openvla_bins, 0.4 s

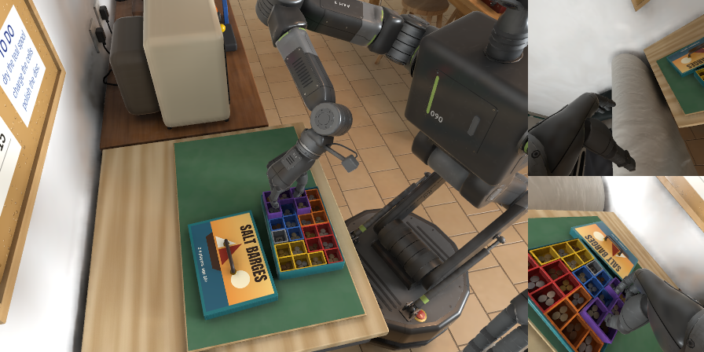R 52 55 886, -1 64 77, -89 35 -30, 23, tips 15 21 124, 16 73 126, 7 45 63, -10 43 56, -22 42 51. L 304 193 470, 1 66 76, 87 -38 32, 96, tips 15 12 123, 21 -106 124, 4 -106 125, -13 -107 122, -28 -104 102. Base. Camera 765, 0 -65 -76

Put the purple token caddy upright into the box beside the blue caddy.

128 133 134 128 128 128 21 129 129 127 128 127 127 128 128 128 128 128 127 128 128 128 128 128 128 128 128 128 255 128 128 128 128 128 128 128 128 128 128 128 128 128 128 128 128 128 128
